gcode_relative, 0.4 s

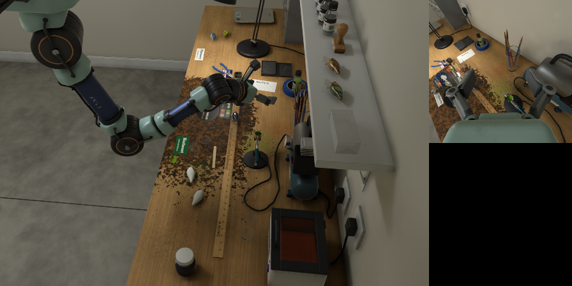R -279 503 274, -68 57 -47, 67 73 -8, 96. Base. Camera 842 499 1088, -72 -10 -69, -14 99 -1

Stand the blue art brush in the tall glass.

M2
